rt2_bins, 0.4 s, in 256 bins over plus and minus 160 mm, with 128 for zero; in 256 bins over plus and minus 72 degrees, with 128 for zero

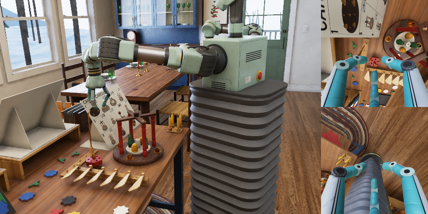R 389 -350 356, 0 0 -100, -90 -43 0, 44, tips 0 -30 146, 26 15 147, -26 15 147. L 536 397 265, -1 -1 -100, -41 -91 1, 40, tips 0 28 147, 24 -14 146, -24 -14 147. Base. Camera -618 1187 672, 65 -70 -30, -74 -67 -3

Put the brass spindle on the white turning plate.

0 128 128 128 128 128 128 176 128 128 128 128 128 128 128 128 128 150 145 117 128 128 125 184 128 128 128 128 128 128 128 128 128 128 128 128
